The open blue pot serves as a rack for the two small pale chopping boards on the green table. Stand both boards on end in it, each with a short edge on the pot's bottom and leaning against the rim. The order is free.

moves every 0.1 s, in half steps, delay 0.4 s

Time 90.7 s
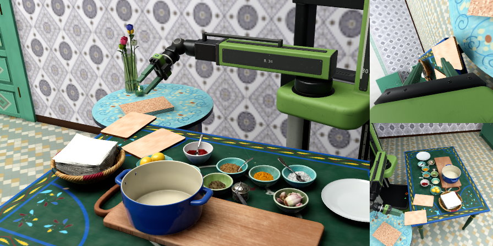C525 R447664697437543435530590531058e511635726

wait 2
R500506500e500508500
R500518500e500520500
R500534500e500534500
R500550500e500546500
R500564500e497554499
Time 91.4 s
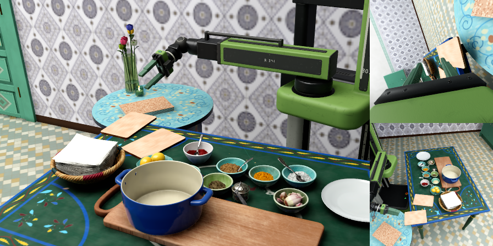C525 R448661699435538434527593527058e513635729

R500568500e497558499
R500568500e497558499
R500566500499500503500e497558499
R500562500e500558500
R499564498e498558501
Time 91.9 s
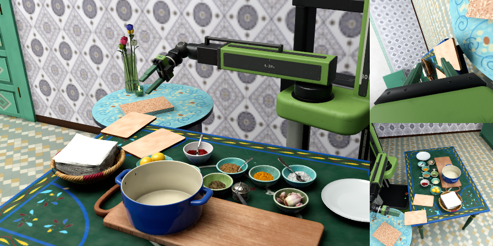C525 R449668699435538434527592527058e513642729

R500564500e498558501
R500564500e498558501
R500564500e498558501
R500564500e498558501
R500562500e498558501
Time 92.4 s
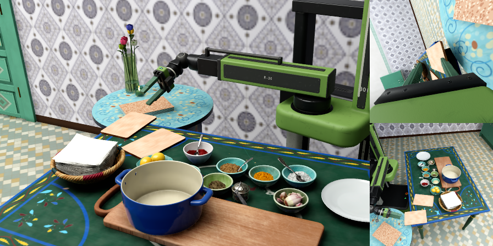C525 R449681699435539434527592528058e513654729

R500554500e501558502
R500540500e501550502
R500524500e501530502
hold
hold
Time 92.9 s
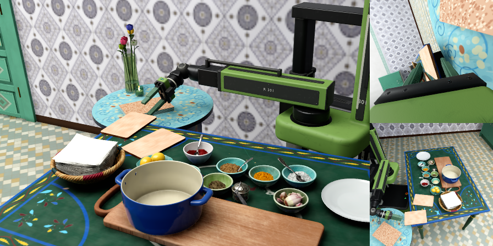C525 R449693699435539434527592528058e513667729

hold
R494500492
R488500483
R478500470500498500500
R469500459
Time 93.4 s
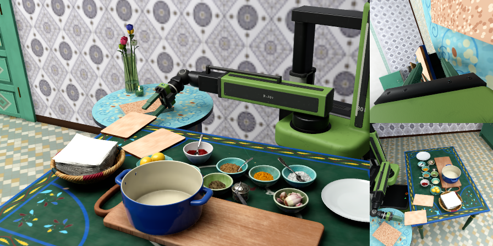C525 R449698699435538434526593527058e513673729

R465498450500496500500
R463498446
R472498456
R478498466498498501500
R488498481
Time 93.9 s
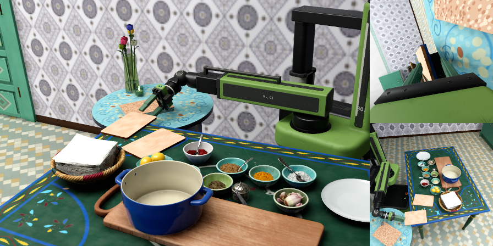C525 R445698694436538433526593527058e510673726

hold
R498500496500500500500
R499500498500500500460
R500500500500500500460
R500500500500500500460
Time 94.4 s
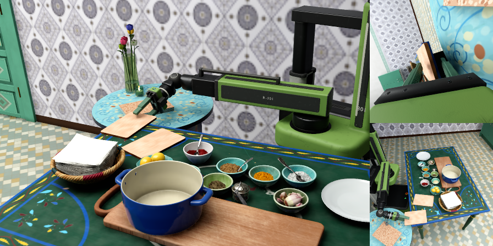C525 R440698686437537432525593527058e504673720

R500500500500500500460
R500500500500500500472
hold
hold
hold
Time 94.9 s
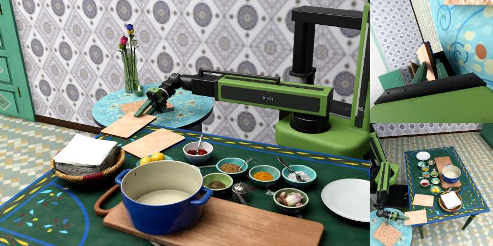C525 R440698686437537432525593527026e504673719

hold
hold
hold
hold
R500518500
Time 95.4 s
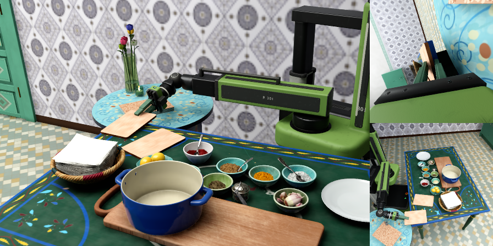C525 R440696686436533431523594525021e505673720

R500512500e496490495
R500504500e496482495
R500494500e496472495
R500484500e496464495
R500476500e496454495
R500466500e497448497
R498460501e497444497
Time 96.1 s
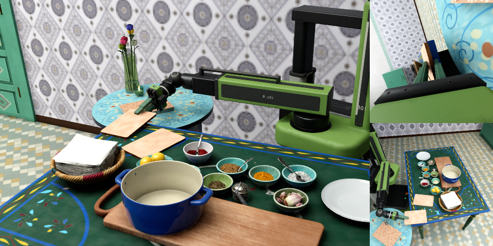C525 R440694686436533431522594524019e505672720

R499452503e497442499
R501450502e497442499
R501450502e499442498
R499444498e499442498
R500438500e500440500
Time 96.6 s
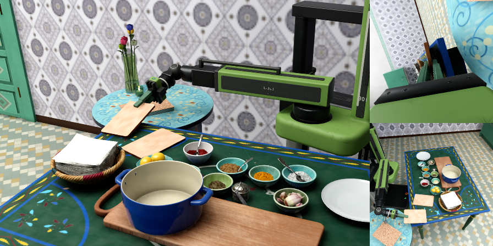C525 R440682686436533431522594524010e505660720

R500436500e500440500
R500432500e501442502
R500432500e501442502
R500432500e501442502
R500432500e503442501
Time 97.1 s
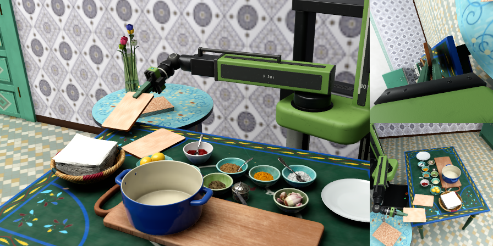C525 R440672686436536432525593526009e504648720

R500432500e503442501
R500432500e503442501
R500432500e503442501
R500430500e503442501
R500434500e502442499
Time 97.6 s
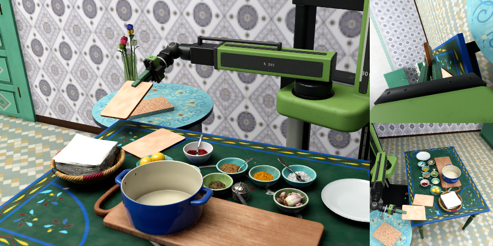C525 R440661686436536432525593526009e504638720

R499434498e502442499
R501434497e502442499
R501434497e502442499
R500434500e503442501
R500434500e501442502
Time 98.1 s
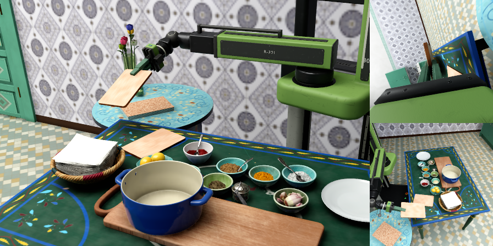C525 R440648686436536432524593526009e504625720

R500432500e501442502
R500432500e501442502
R500432500e501442502
R500434500e501442502
R500432500e501442502
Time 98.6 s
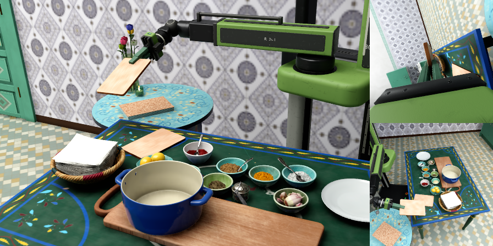C525 R440636686436536432525593526009e504613720

R500434500e501442502
R500432500e501442502
R500434500e501442502
R500434500e500442500
R500438500e500442500
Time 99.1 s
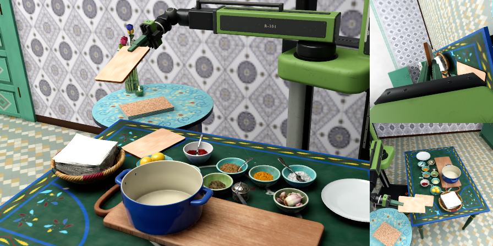C525 R440623686436536432525593526009e504600720

R500444500e499442498
R499452498500500500500e499448498
R499462498e500462500
R500474500e500474500
R500482500e500484500
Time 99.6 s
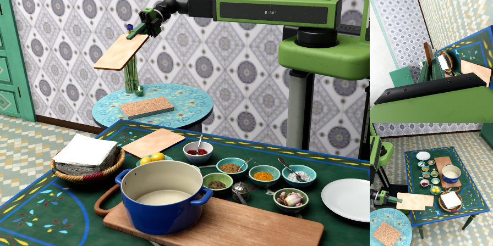C525 R440611686437537432525593527009e504588720

Re500490500
hold
hold
R501498497
R505500487503498503500
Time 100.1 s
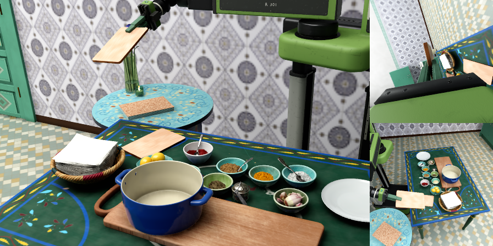C525 R440605686437537432525593527009e504580719

R510500472507496506500
R516502443514490511500
R524506415521486517500
R531510391527482523500
R535512376532482528500
R533514370534482529500
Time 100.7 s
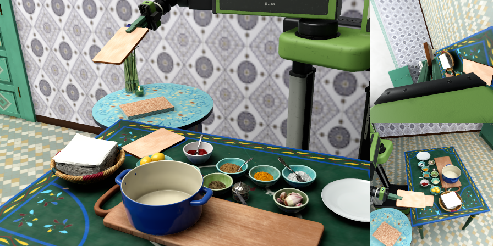C525 R440605684437537432523593530009e505580718

R524516370536482528500
R506518373538484527500
R489518376540486526500
R474520376540490526500
R467520375542492525500
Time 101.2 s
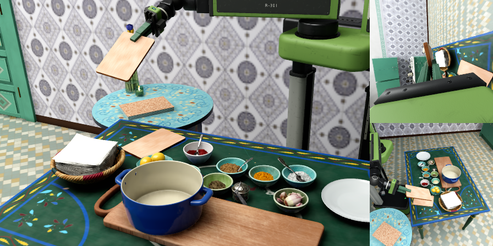C525 R446608660438542434503586551009e511580699

R467518370542492525500
R471518369543494523500
R478516365543496523500
R486514364542496521500
R499512363541498519500
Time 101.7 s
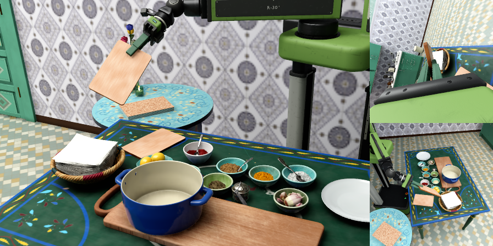C525 R443613634435549442484566573009e512580673

R510510363543498518500
R524508365542498516500
R535506367542498516500
R549504372541498515500
R561504380543498514500
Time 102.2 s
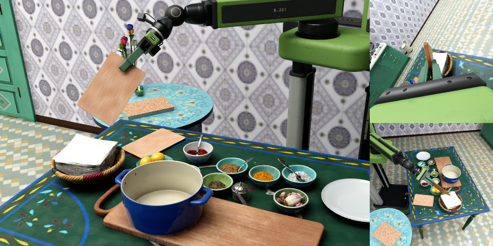C525 R440617604428556459475534591009e513580636

R574502389545498513500
R585500400547500512500
R595498413548500510500
R600496424548502510500
R599496433549502507500
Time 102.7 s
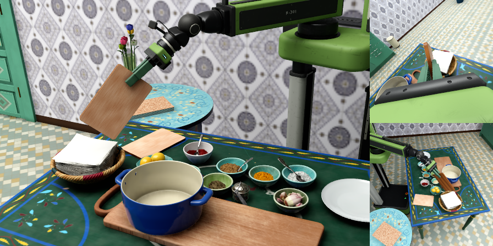C525 R448619580423558475472504596009e521580612

R595496432548502505500
R585496424548502501500
R572496410549500496500
R558498394547500493500
R551500382544498492500
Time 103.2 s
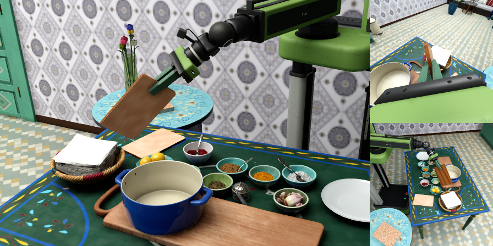C525 R468619563419558497475470592009e539580585

R547504373539498489500
R544506367536496488500
R544508365534496487500
R543510363530494485500
R545514363528494484500
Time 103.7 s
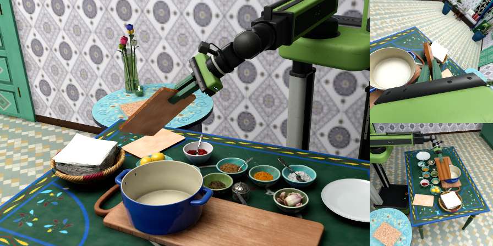C525 R482619543421559517473442577009e548579556

R545516363522492481500
R545520363520492480500
R544522365515492480500
R542524370514492481500
R536522384510492483500
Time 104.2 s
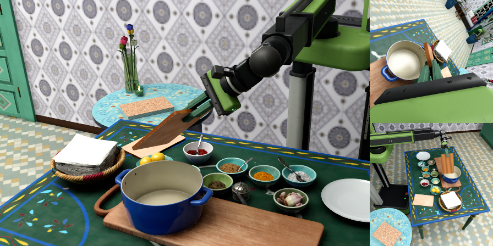C525 R491621515427562529464430561009e550579522

R530518408506494484500
R522512436504494489500
R513506464501496493500
hold
hold
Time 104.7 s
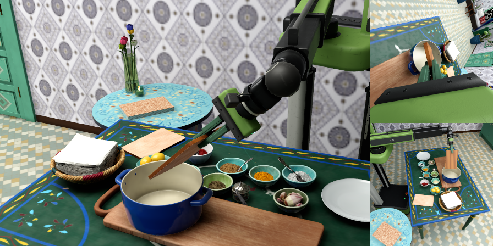C525 R499626488435568532451429552009e552580493

hold
hold
R495506504498502496500
R487516510494502492500
R475534522486502482500
R465548530478500475500
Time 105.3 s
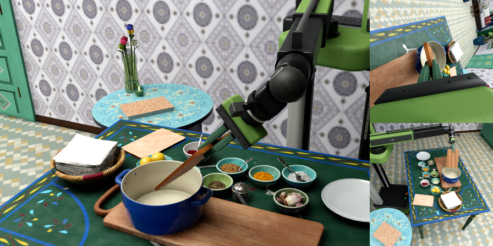C525 R501627482437571531447431550009e552580485

R459554540471500469500
R456556543468500466500
R459550542467500464500
R464544538467500464500
R471536528468500466500
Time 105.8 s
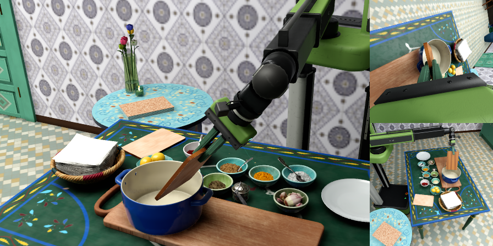C525 R497633486445580525441442556009e546580490

R478526520469500468500
R486518513475500474500
R492510508481500482500
R495504504491500489500
hold
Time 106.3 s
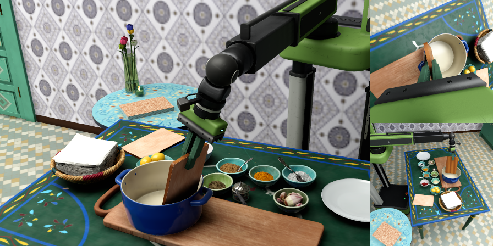C525 R489643493468595504430474566009e526580511

hold
hold
hold
R504502498
R503508497e501508502
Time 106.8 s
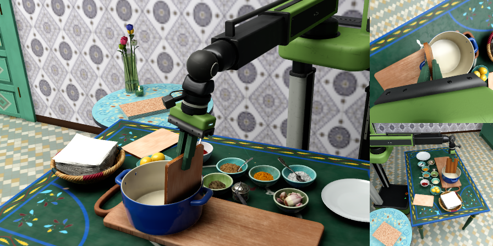C525 R488645495478597494428488568009e517580519

R503512497e499512503
hold
hold
hold
hold
R503502497497500497540
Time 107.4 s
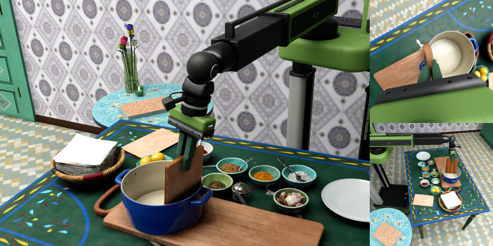C525 R488646495478597494428487568009e517581519

R503502497497500497540
R501502497499500498540
hold
R501500502500500500500
hold
R500500500
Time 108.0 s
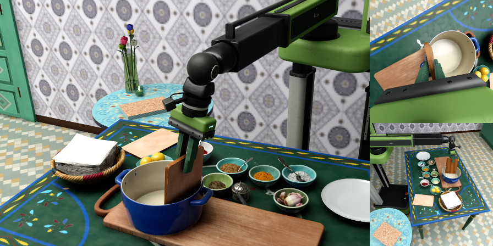C525 R488646494478597494428488568024e517581519

hold
R503500503
R511500510498500501500
R524498525495500504500
R540496541492500508500
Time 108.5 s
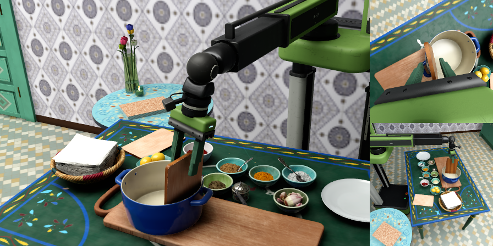C525 R488646495478597493428489568050e517581520

R555492557489498509500
R567490569488498512500
R569488577488500512500
R562488582487502510500
R544490590485508505500
